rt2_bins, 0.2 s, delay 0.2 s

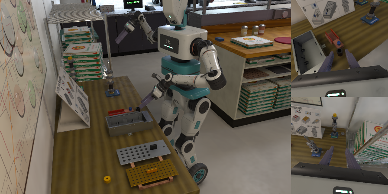R 290 -480 347, 67 -23 -71, -33 -95 0, 50. L 417 86 74, 52 -47 -71, -67 -74 0, 50. Base. Camera 1093 1242 818, -46 -76 -46, -85 53 -3

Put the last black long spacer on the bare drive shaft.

0 128 128 128 128 128 128 156 131 125 122 128 128 133 156 128 128 128
